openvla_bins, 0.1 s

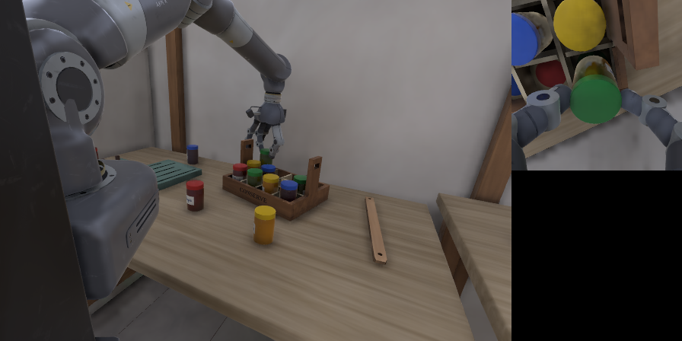R 41 -77 945, -9 93 36, -53 -36 77, 43, tips 0 -35 175, 30 94 176, 0 31 177, -30 106 172. Base. Camera 364, 5 -94 -33

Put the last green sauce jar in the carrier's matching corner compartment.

128 134 130 128 128 128 47 128 128 128 128 128 128 128 128 128 128 128 128 128 128 128
